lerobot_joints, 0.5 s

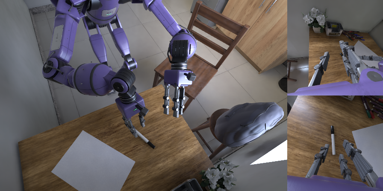R joints 96 53 -36 88 -126 93 37, 778 -141 93, 42 3 -91, 12 -99 2, 42. L joints 89 40 -21 97 -140 75 53, 810 20 179, 72 -38 -59, -9 -89 45, 42. Torso joints 258. Camera 968 -247 776, -41 26 -88, 45 89 6
{"right_j1.pos": 95.7, "right_j2.pos": 52.6, "right_j3.pos": -35.8, "right_j4.pos": 88.2, "right_j5.pos": -125.6, "right_j6.pos": 92.7, "right_j7.pos": 36.7, "right_grip.pos": 33, "left_j1.pos": 88.6, "left_j2.pos": 40.4, "left_j3.pos": -20.6, "left_j4.pos": 96.9, "left_j5.pos": -139.7, "left_j6.pos": 75.3, "left_j7.pos": 53.3, "left_grip.pos": 33, "t1.pos": 257.5}

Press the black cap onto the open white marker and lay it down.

{"right_j1.pos": 90.5, "right_j2.pos": 55.8, "right_j3.pos": -34.8, "right_j4.pos": 98.7, "right_j5.pos": -134.1, "right_j6.pos": 85.3, "right_j7.pos": 42.3, "right_grip.pos": 33, "left_j1.pos": 88.6, "left_j2.pos": 40.4, "left_j3.pos": -20.6, "left_j4.pos": 96.9, "left_j5.pos": -139.8, "left_j6.pos": 75.4, "left_j7.pos": 53.3, "left_grip.pos": 33, "t1.pos": 257.5}
